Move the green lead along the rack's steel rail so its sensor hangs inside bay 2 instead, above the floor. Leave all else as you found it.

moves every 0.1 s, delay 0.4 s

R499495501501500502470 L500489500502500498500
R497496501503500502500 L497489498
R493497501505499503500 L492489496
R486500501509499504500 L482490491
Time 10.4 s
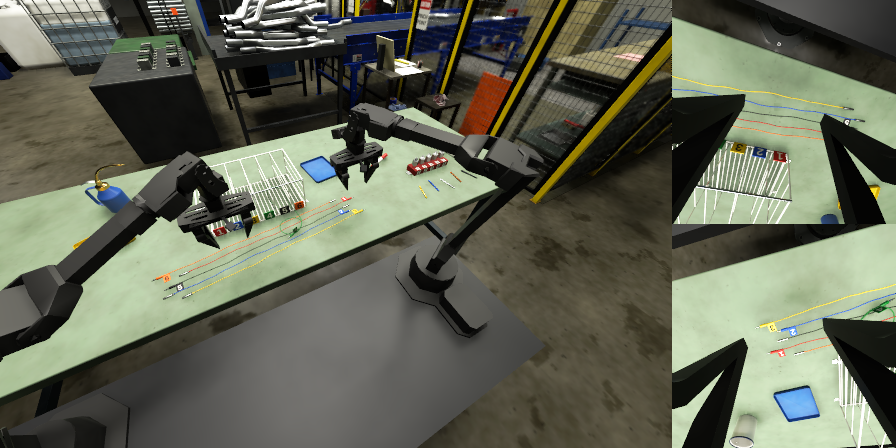C548 R513610392502600499410501455066 L434610339499600498410498456066

R478503500514497506500 L469487486
R471505499519497508500 L458484481
R466506500522496509500 L450484478
R464505500523495510500 L448486475
R463505501524495510500 L450488475
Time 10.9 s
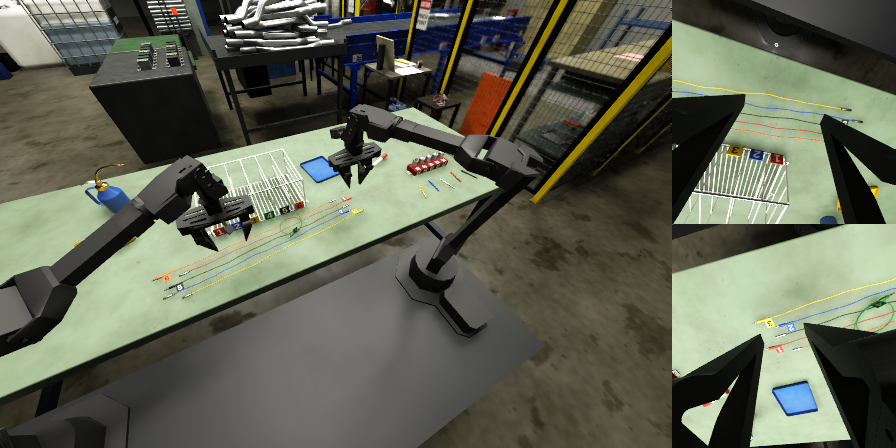C548 R511611392500600504410502456036 L432612337498600497410497456066

R462505502524495511500 L458489477
R461506503525495510500 L468489482
R460507503524494510500 L480489488
R460507503524494509500 L489490493
R460506502524494509500 L495490496
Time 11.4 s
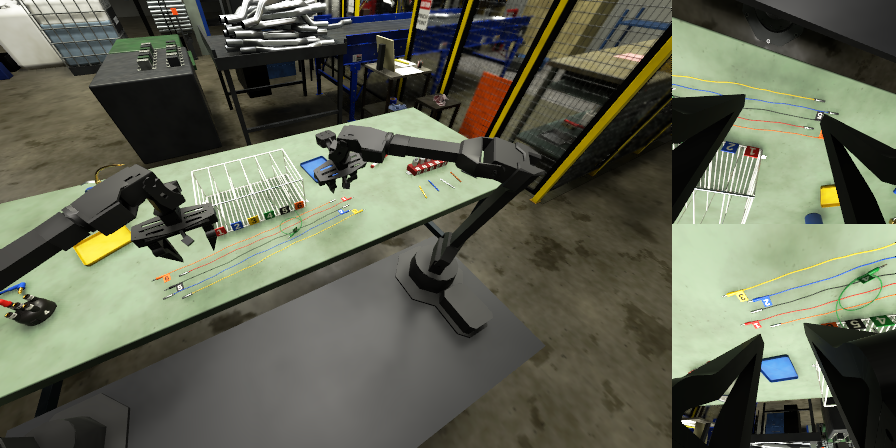C548 R498615393489595531412505453036 L414611329499600498410498456066

R460506502524494509500
R460506501525494508500
R460506500525494508500
R460505499525494508500
R460504497525493508500
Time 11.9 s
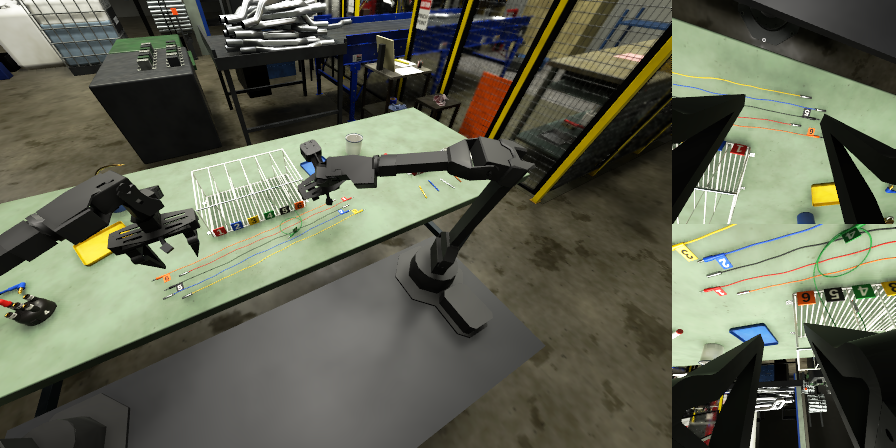C548 R483619394477579557413510452036 L408611325499600498410498456066

R462504498524493508500
R463505499523494507500
R466506505519495506500
R469505511515496505500
R473500515510497505500
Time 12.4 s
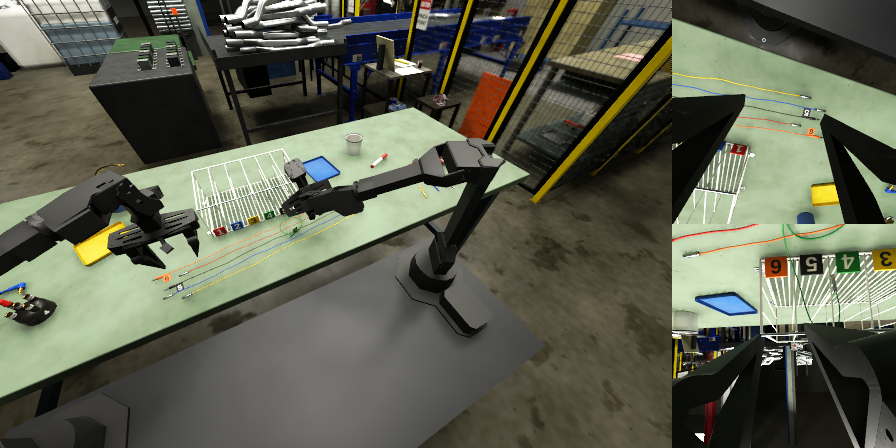C548 R468623395466554577414515451036 L408611325499600498410498456066

R480497517
R487494516
hold
hold
R495490503
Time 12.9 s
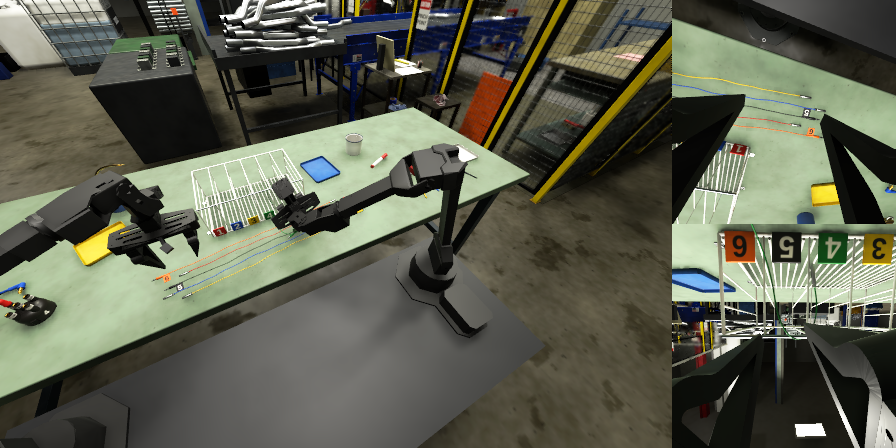C548 R457628397459536584416521450036 L408611325499600498410498456066

R496490503501500503488
R494491506
R491492511
R488493521500501503500
R486494531500502503500
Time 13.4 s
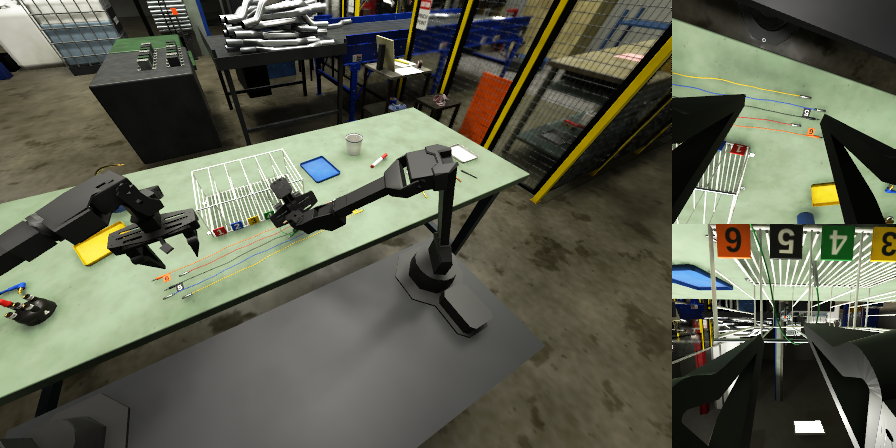C548 R456629399459534584416521450035 L408611325499600498410498456066

R485495536500502503500
R485496535
R486496529501501503500
R488495522
R490492515
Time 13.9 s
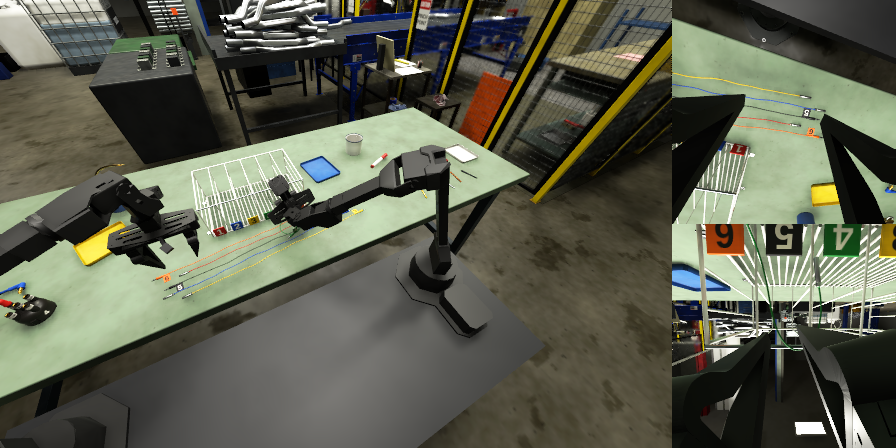C548 R453630405459535584416521450024 L408611325499600497410498456066

R493490510
hold
R496489504501500502476
hold
hold
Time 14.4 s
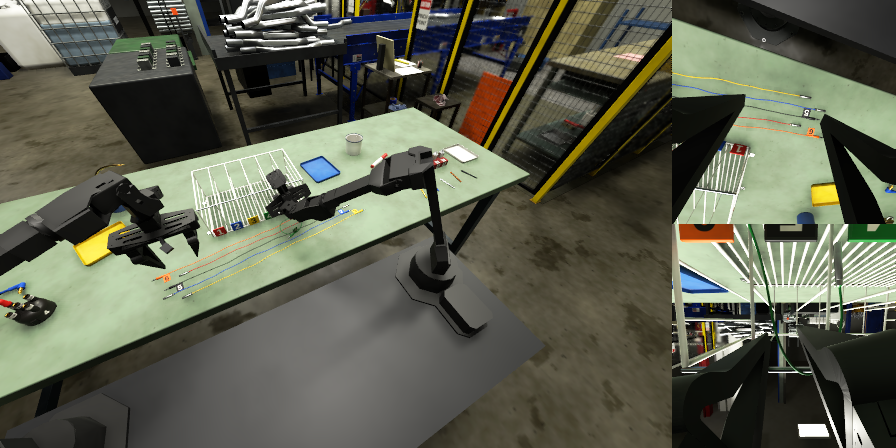C548 R450633413460535585415520452024 L408611325499600497410498456066

hold
hold
hold
hold
hold
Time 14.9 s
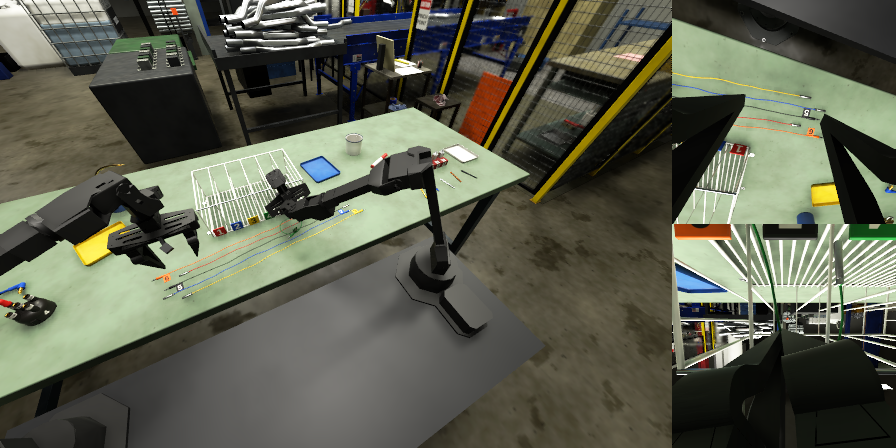C548 R449633414460535585415520451000 L408611325499600497410498456066

R498488500
R500486496
R504482488
R507477480
R504465475501498504500
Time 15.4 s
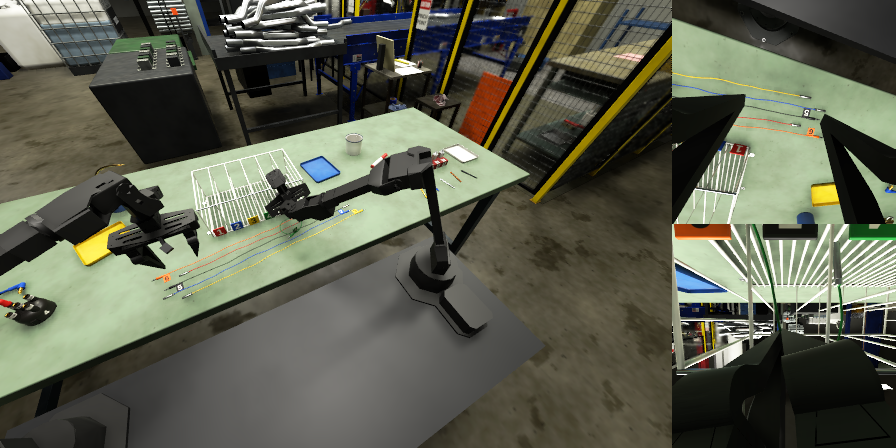C548 R449633414460535585415520451000 L408611325499600497410498456066

R499453477501496505500
R491442484500495506500
R484435492500495506500
R473430501499495507500
R466428507499495508500
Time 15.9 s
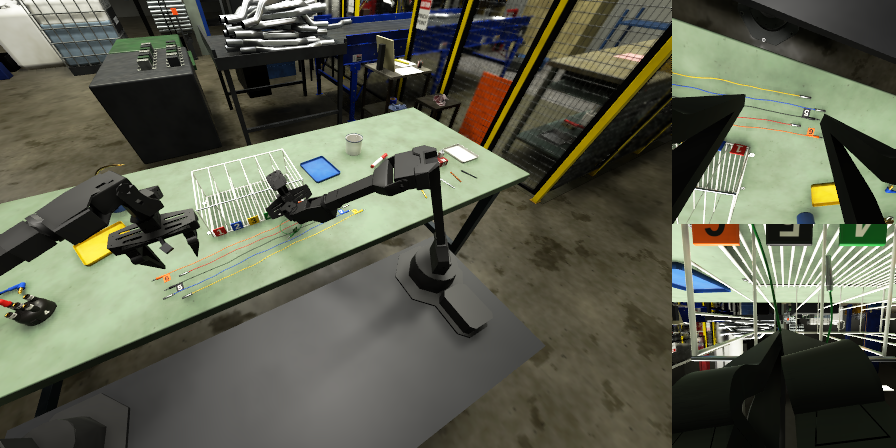C548 R451630409460536584415520451000 L407611325499600497410498456066

R464430512499496509500
R467433517499497509500
R472439518498497507500
R478442516498496506500
R480444511498496507500
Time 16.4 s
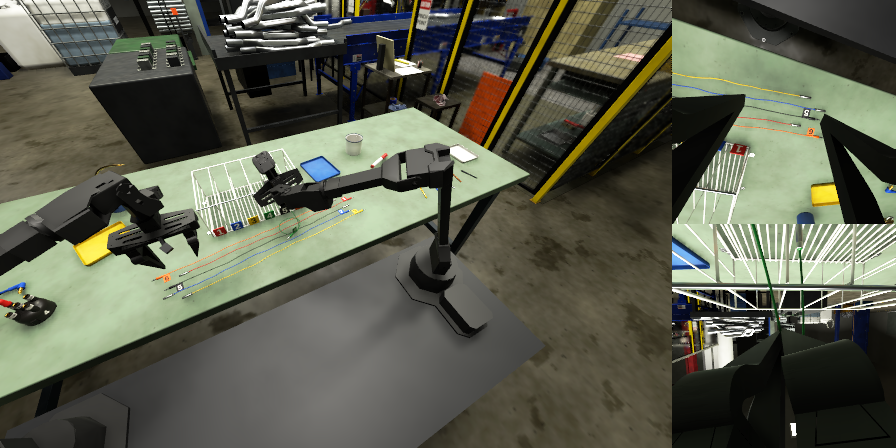C548 R443613406453536581419518445000 L407611325499600497410498456066

R479449506498495508500
R471462497497493508500
R463472489497491509500
R457480483497490509500
R453484479497490509500
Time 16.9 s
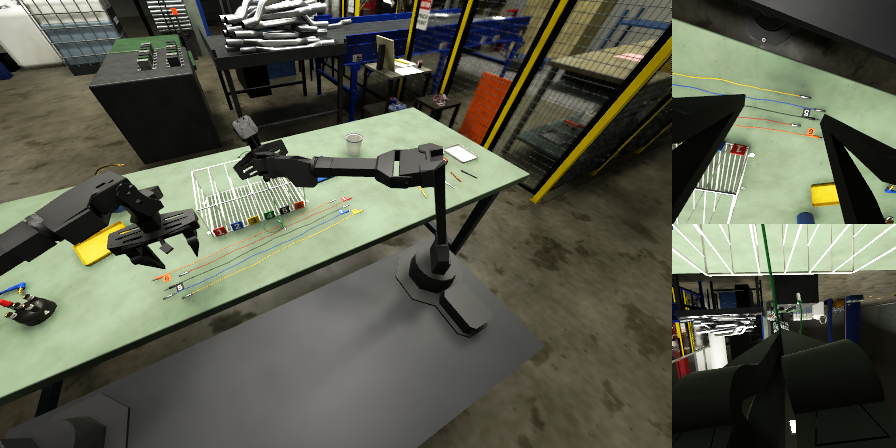C548 R433594411447536577421513440000 L407611325499600497410498456066

R451485476497489509500
R453486476497490509500
R460485479498491508500
R469485483499493507500
R478483487499495506500
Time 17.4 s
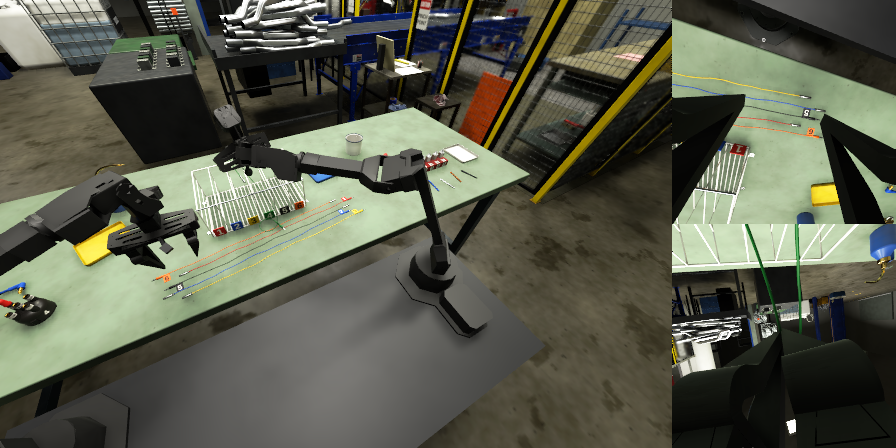C548 R419590408437536569427504432000 L407611325499600497410498456066

R486482490
R492482493500498505500
R497482494
hold
hold
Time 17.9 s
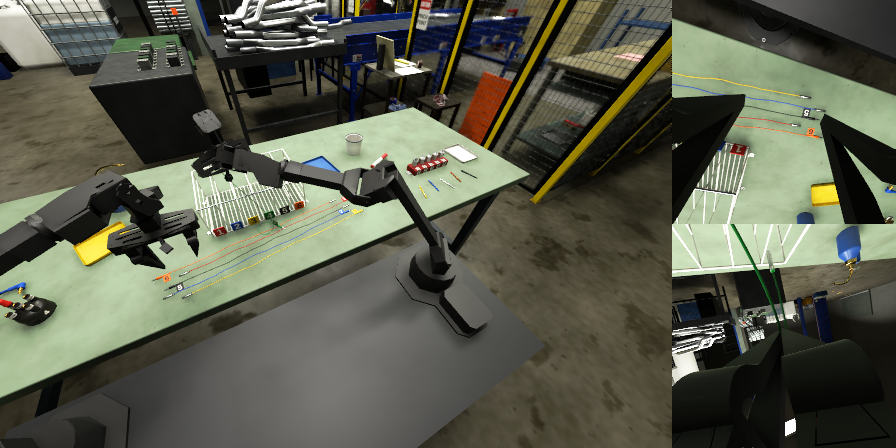C548 R405591402429535562434498425000 L407611325499600497410498456066

hold
hold
hold
hold
hold
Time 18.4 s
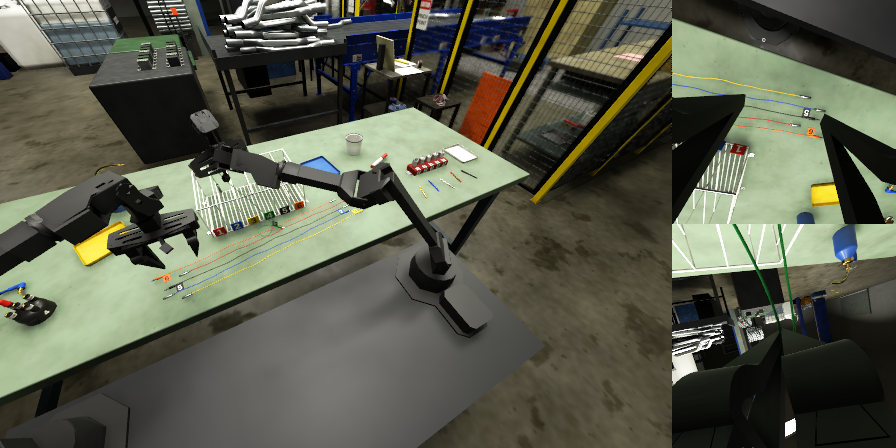C548 R404591402429534561434497425000 L407611325499600497410498456066

hold
hold
hold
hold
hold
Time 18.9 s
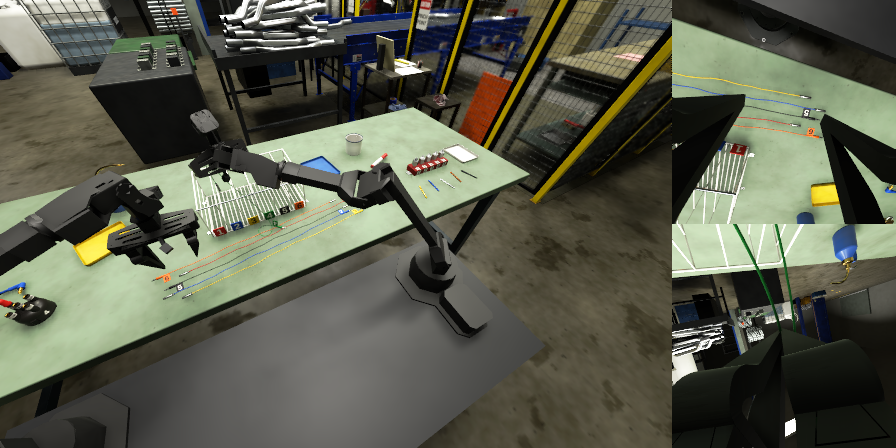C548 R404591402429534561434497425000 L407611325499600497410498456066

hold
hold
hold
hold
hold
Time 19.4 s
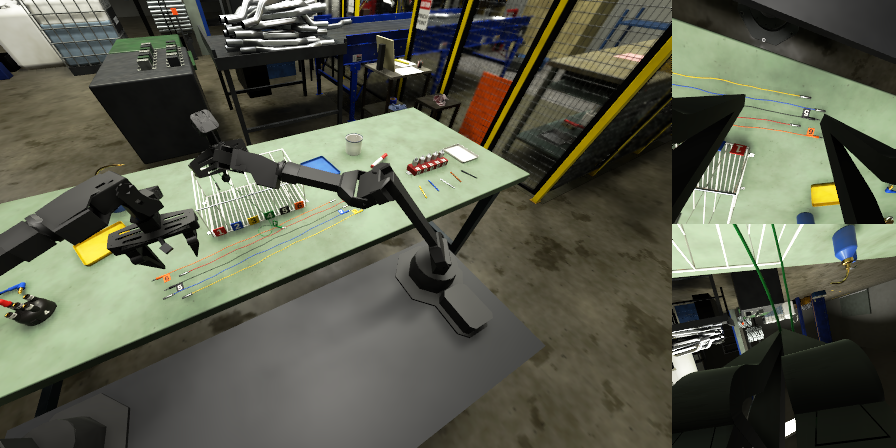C548 R404591402429534561434497425000 L407611325499600497410498456066

hold
hold
hold
hold
hold
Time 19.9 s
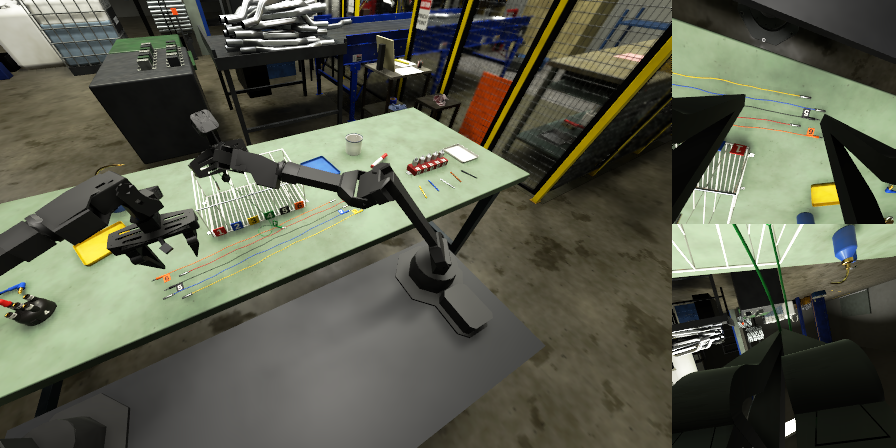C548 R404591402429534561434497425000 L407611325499600497410498456066

R500488495
R500496495
R500512494
R501524491
R503526486
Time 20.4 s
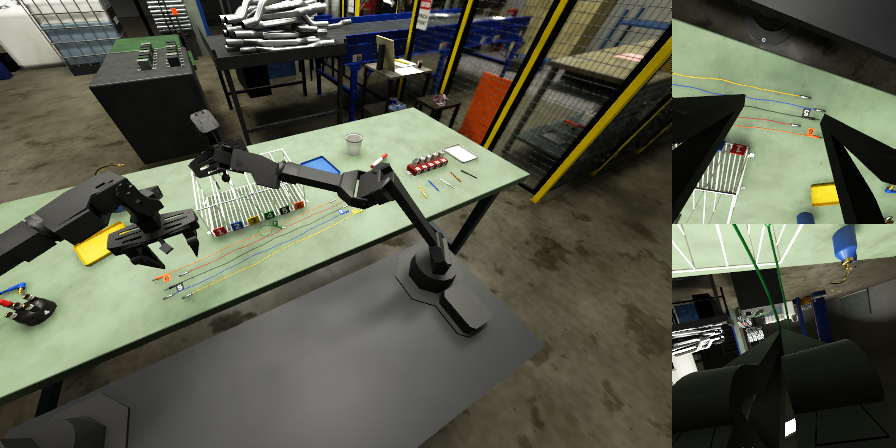C548 R404591402429534561434497425000 L407611325499600497410498456066

R507522481
R513513474
R518507470
R521502468
R522501469
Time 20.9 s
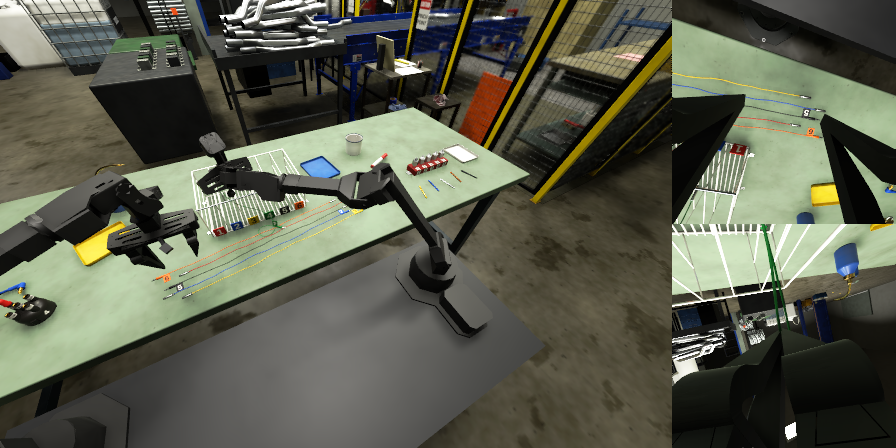C548 R404607401429536561433496425000 L407611325499600497410498456066

R520503473
R517507479
R512512485
R507515491
R500517496
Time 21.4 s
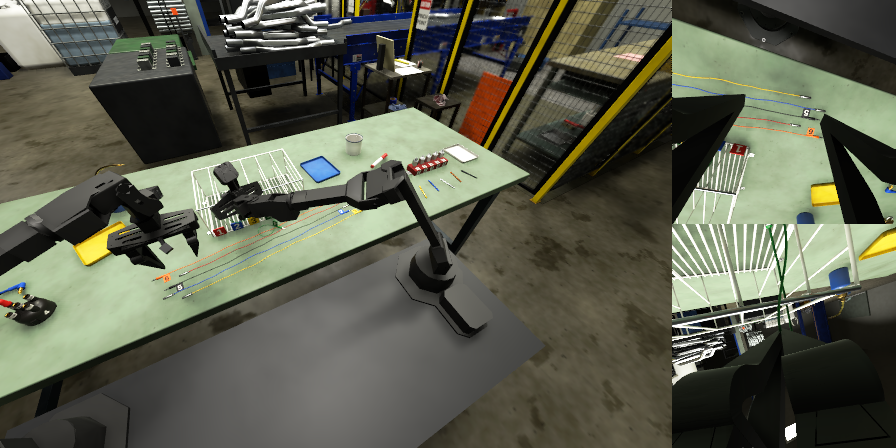C548 R410620391429535561434496425000 L407611325499600497410498456066

R494523500
R490527502
R489523504
R489512506
R490502508
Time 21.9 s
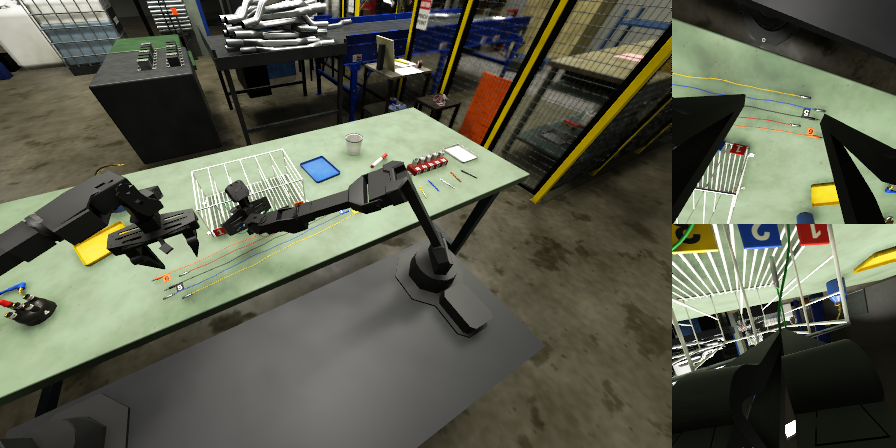C548 R414630387428533561434495425000 L407611325499600497410498456066

R492494508
hold
hold
hold
hold
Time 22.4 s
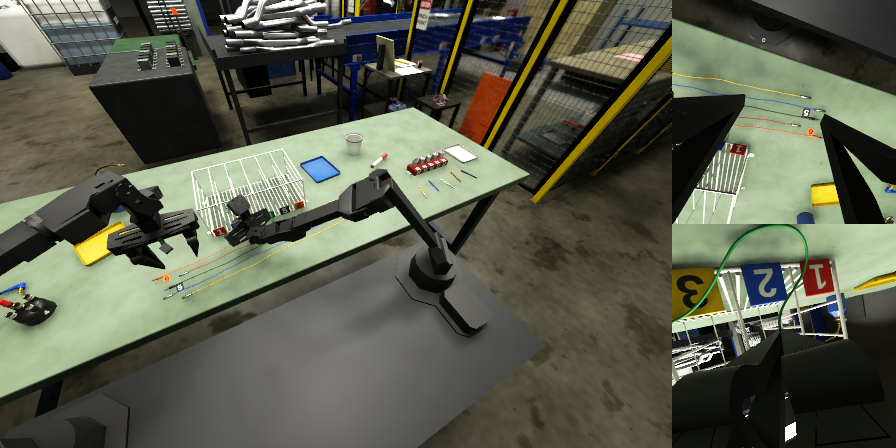C548 R411642387428534560435497424000 L407611325499600497410498456066

hold
hold
hold
hold
R496485503501500503516
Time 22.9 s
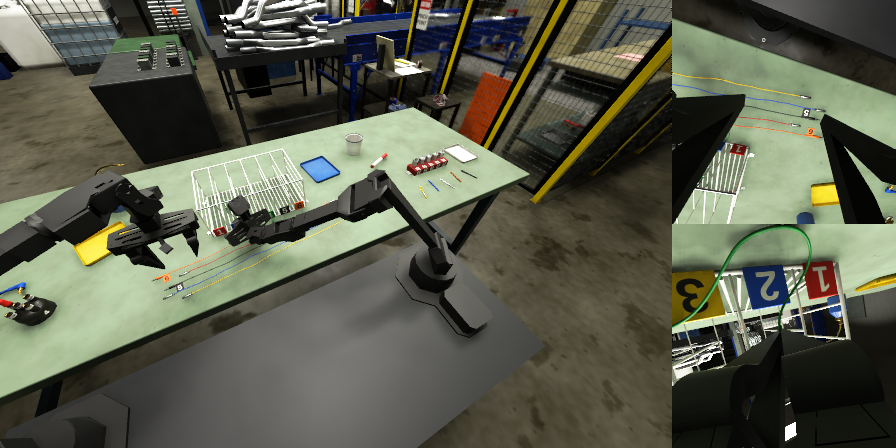C548 R411643388428534560435497424000 L407611325499600497410498456066

hold
hold
hold
hold
hold
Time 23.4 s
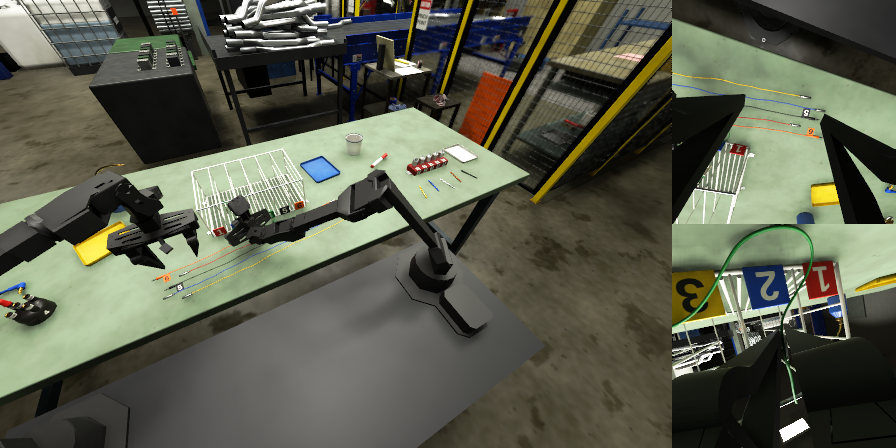C548 R411643388428534560435497424015 L407611325499600497410498456066

hold
hold
hold
hold
hold
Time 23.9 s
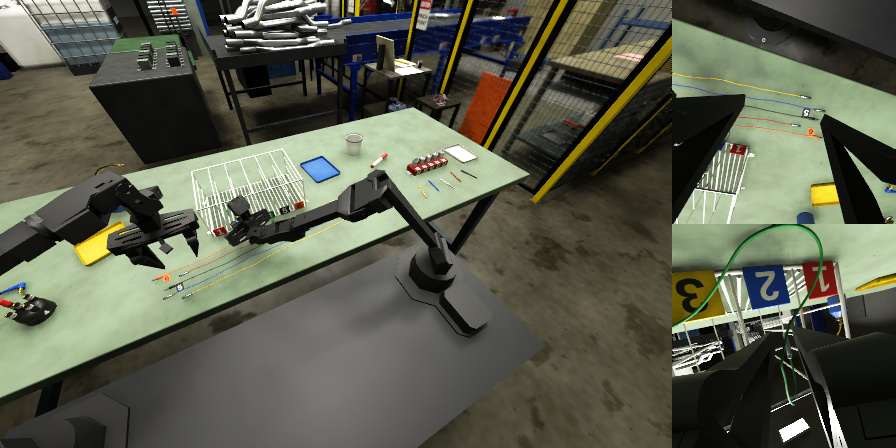C548 R411643388428534560435497424016 L407611325499600497410498456066

hold
hold
hold
R499483500501500503518
R503480497
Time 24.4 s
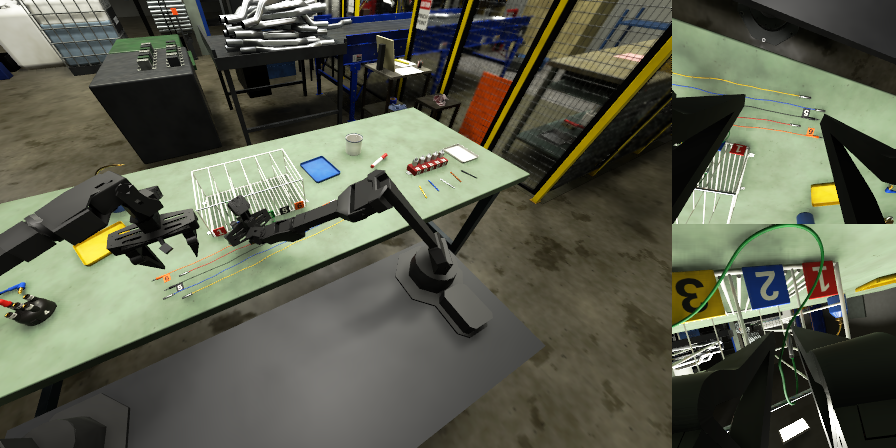C548 R411643388428534560435497424016 L407611325499600497410498456066

R511475489
R519467482500500504532
R527455479
R534449481501499505500
R544448489
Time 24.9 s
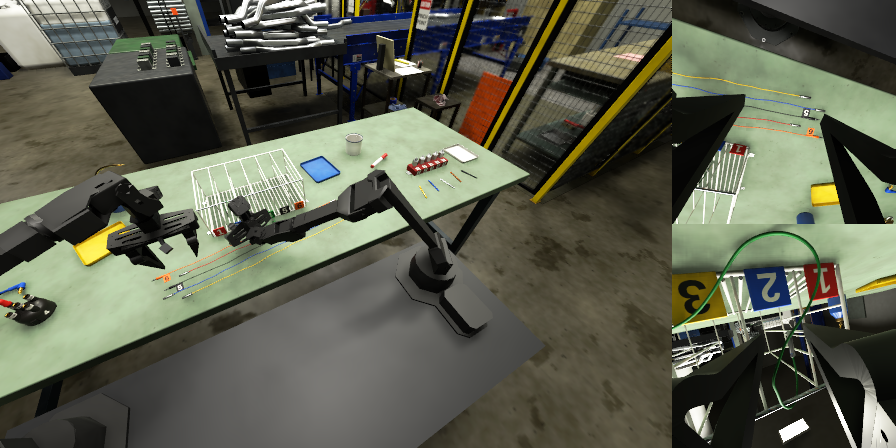C548 R412644388428535560435498424034 L407611325499600497410498456066

R550449497
R545455501
R535463502
R522472503
hold
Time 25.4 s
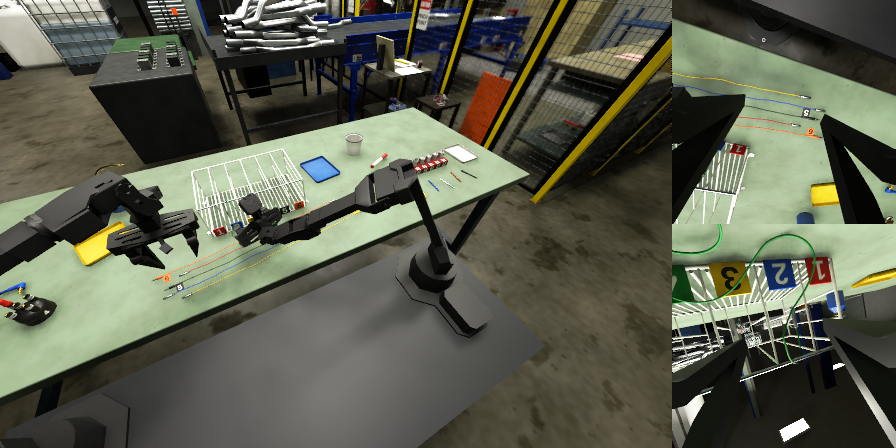C548 R424635382428535560435498424066 L407611325499600497410498456066

hold
hold
hold
hold
hold
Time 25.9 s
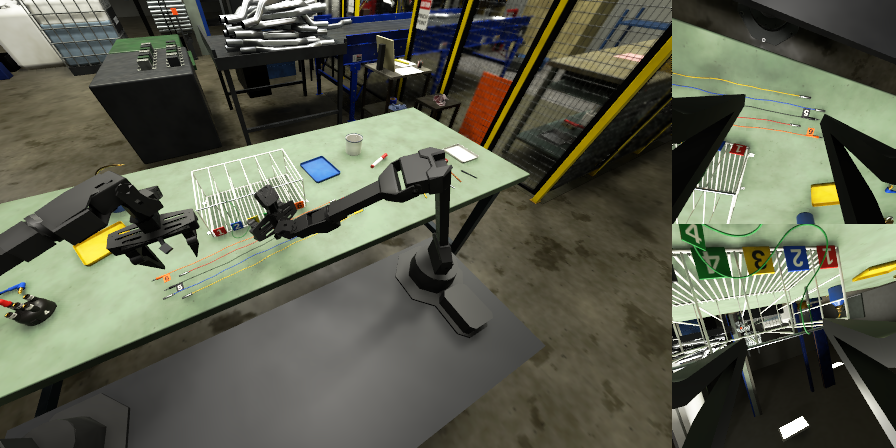C548 R435629382428534560436498423066 L407611325499600497410498456066

hold
hold
hold
hold
hold
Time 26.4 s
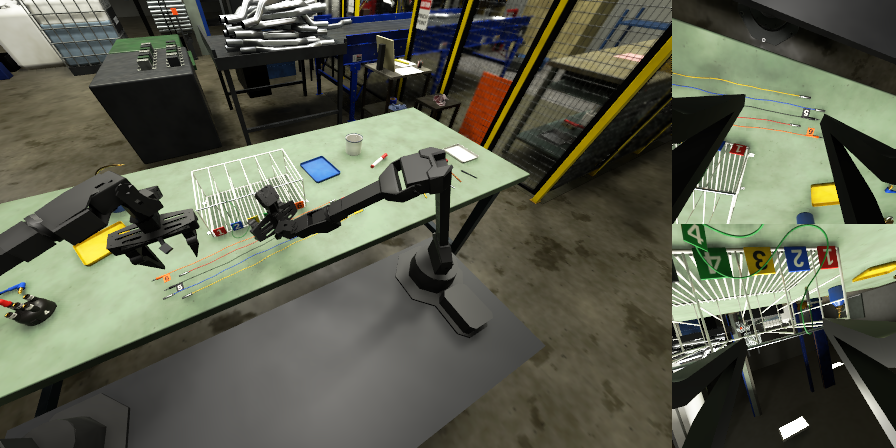C548 R435629382428534560436498423066 L407611325499600497410498456066

hold
hold
